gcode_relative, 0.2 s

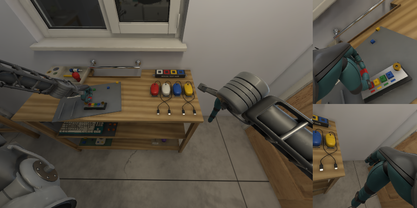R 578 39 236, 0 0 -100, 100 0 0, 96, tips 15 -12 123, 21 106 124, 4 106 125, -13 107 122. L 302 673 58, 0 -2 -100, -75 -66 1, 5, tips 18 -32 107, 18 -59 108, 7 -45 63, -10 -42 56. Camera 216 49 625, 46 40 -80, 66 -76 0

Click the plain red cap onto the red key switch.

T2 G91 G1 X-11.4 Y-6.7 Z-8.5 A0.3 B-0.4 C0.6 S0.0
